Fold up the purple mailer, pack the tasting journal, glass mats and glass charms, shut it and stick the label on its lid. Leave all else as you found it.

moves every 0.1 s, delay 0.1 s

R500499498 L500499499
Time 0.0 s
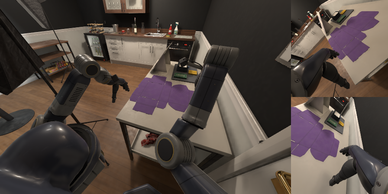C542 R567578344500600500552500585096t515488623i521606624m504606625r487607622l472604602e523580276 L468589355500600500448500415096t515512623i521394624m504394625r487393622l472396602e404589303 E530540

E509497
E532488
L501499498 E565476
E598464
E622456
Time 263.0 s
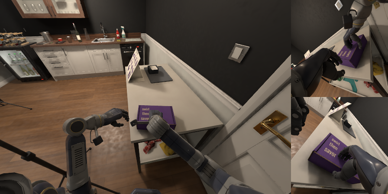C542 R513630337502598518507482598054t515512624i521582625m504581625r488582622l473584609e569627272 L472618330532591528432542440023t515472625i521435625m504435625r488434621l472432609e442639251 E503540

L501499499
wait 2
L501500499
hold
R502497496501498501500t500507500i500493500m500493500r500493500l500493500 L505503497501499500500
R505486489506494502500t500512500i500488500m500488500r500488500l500487500 L514511493503495498500
R509480483510492502500t500512500i500488500m500488500r500488500l500488500 L521515489505492497500
R515486480510493501500t500510500m500495500l500495500 L520513488505492497500
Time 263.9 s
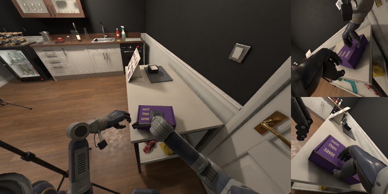C542 R515625333498597526500474597033t515522624i521571625m504571625r488571622l473572609e572630266 L478622327532589533437546437023t515472625i521435625m504435625r488434621l472432609e448640239 E503540

R519495481509494501500t500502500i500495500m500495500r500495500l500496500 L516511491504493498500
R519500482508494501500t500502500e496520436 L514511493503494498500
R514504483505494501500t500502499m500499499e473519428 L511509494503496498500
R509506487503495501500t501514497i500493498m500497499 L508506495502497498500
R507502493504497501500t500502500i500498500m500499500 L505504497501497499500
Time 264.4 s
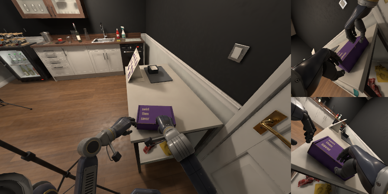C542 R522626325493593537490463592020t515530623i521564625m504566625r488566622l473568609e559639232 L484627324532585541446552434023t515472625i521435625m504435625r488434621l472432609e455637222 E503540

R506496498505499501500t501508498i500495499m500497500e429493455 L504504498501498499500
R506498498505499500500t499494502i500503501m500500501 L504504498502498499500
R508501497504498500500 L506504498501498499500
R509503494503498500500e492494482 L507504497501498499500
R508503494503498500500m500501500 L506504497501498499500
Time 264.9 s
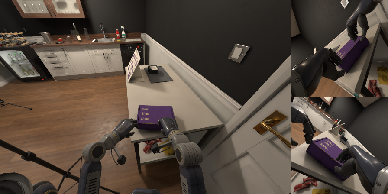C542 R526625324491589544488455589021t515529625i521565625m504565626r488566622l473568609e538636216 L487630324532584544450554433023t515472625i521435625m504435625r488434621l472432609e457635217 E503540

R506503494503498501500 L505504497502498500500
R507503494503498501500 L505504497502498500500
R511510495505496501500 L510507497502496498500
R515517495508494501500 L515512498503494497500
R518521494510494501500 L518514498504493497500
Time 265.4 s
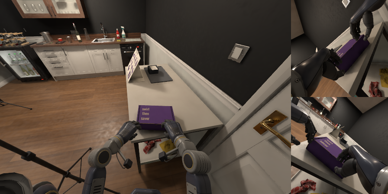C542 R532631321485584552481446582022t515528625i521565625m504566625r488566622l473568609e533631205 L493634323531581550457559432023t515472625i521435625m504435625r488434621l472432609e459631208 E503540

R515525495510493501500 L521516498504492497500
R510530496510493501500 L524518498505491497500
R506522498508496501500e517497488 L517513499504493498500
R503508499 L507505499
hold
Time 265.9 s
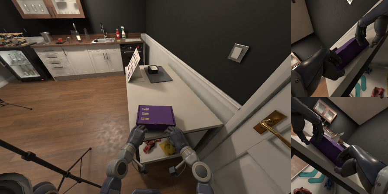C542 R536641320480576561476436573022t515528625i521565625m504566625r488566622l473568609e539628197 L501640323528577558467564431023t515472625i521435625m504435625r488434621l472432609e462626201 E503540

hold
hold
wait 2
L499499500
hold
hold
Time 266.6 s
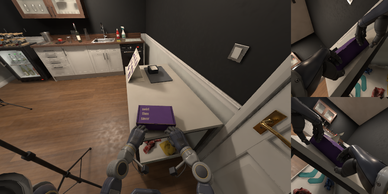C542 R536640320480577561476436573022t515528625i521565625m504566625r488566622l473568609e539628197 L501640323528577558467564431023t515472625i521435625m504435625r488434621l472432609e462626201 E503540

hold
R500499508 L499499508
R499498516 L499498516
R499498520 L499499522e504512523
R497499522500501500500 L498499525500501500500e499514528
R496500529500502500500 L496499531500502500500e490518537
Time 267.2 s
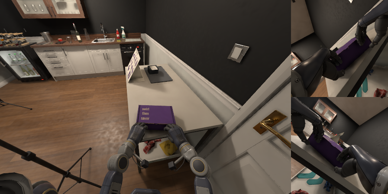C542 R535640329480577561476436573022t515528625i521565625m504566625r488566621l473568609e541633205 L500640332528577558466564431023t515472625i521435625m504435625r488435621l472432609e463632211 E503540

R495500535500502500500 L495499538501502499500e480520546
R495499538500502500500 L495500542501502499500e470518551
R495499539500502500500 L495500541500503500500
R494499538501503500500r499500500 L494500540r499499500
R494499537501503500500 L495499540500502500500
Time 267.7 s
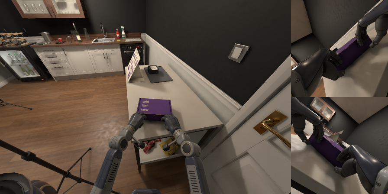C542 R533640347482577561479436574022t515528625i521565625m504566625r488566622l473568609e551639225 L498640351530577556463564433023t515472625i521435625m504435625r488435621l472432609e445640239 E503540

R494499537500502500500 L496498540501503499500r500499500
R495499538500502500500 L495498541501502499500
R495499538500502500500r500501500 L495499541500502500500
R495499537501503500500 L496499540500502500500
R494499537501503500500 L495499540501502500500
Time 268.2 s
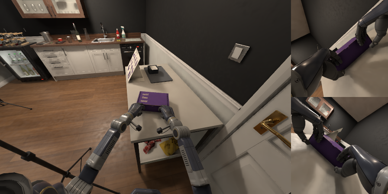C542 R531640371486577562483436575022t515528625i521565625m504566625r487566621l473568609e561638246 L496640376533577554460564434023t515472625i521435625m504435625r488434621l472432609e430633266 E503540

R494499537 L496499539501503500500
R495499537500502500500r501501501 L496498538
R496499535500503500500 L496498536500502500500e477454548
R496498526 L498499528
R498498516501501500500 L497499519501501500500e481444539
